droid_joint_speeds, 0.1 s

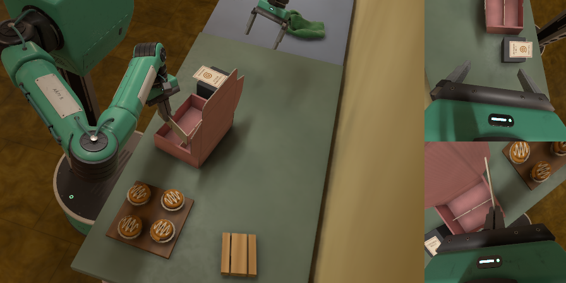R joints 86 28 -96 134 -113 100 130, 411 -88 188, 30 -14 -94, -41 -91 0, 2. L joints 49 57 -33 99 101 -102 114, 545 336 253, -12 -49 -86, -97 23 0, 110. Torso joints 697. Base. Camera 861 -762 1113, -24 56 -79, 89 45 4

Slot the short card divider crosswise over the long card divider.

[-0.19, -0.41, -0.16, -0.39, -0.36, -0.30, -0.49, 1.00, 0.00, 0.00, 0.00, 0.01, 0.00, 0.00, 0.01, 0.00, 0.000, 0.000, 0.000, 0.00]
